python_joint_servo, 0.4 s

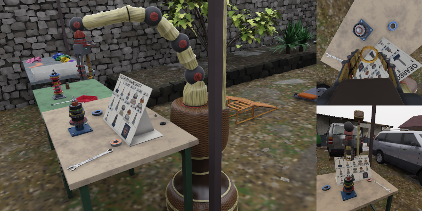R joints 15 22 11 63 0 84 32, 665 -170 340, -2 1 -100, -73 -68 1, 63. Torso joints 106. Base. Camera 985 1333 670, -42 -84 -35, -88 48 -7
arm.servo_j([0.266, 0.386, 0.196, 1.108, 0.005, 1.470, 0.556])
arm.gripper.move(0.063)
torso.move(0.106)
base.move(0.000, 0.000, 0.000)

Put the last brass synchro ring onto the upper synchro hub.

arm.servo_j([0.274, 0.675, 0.115, 0.820, 0.005, 1.539, 0.549])
arm.gripper.move(0.054)
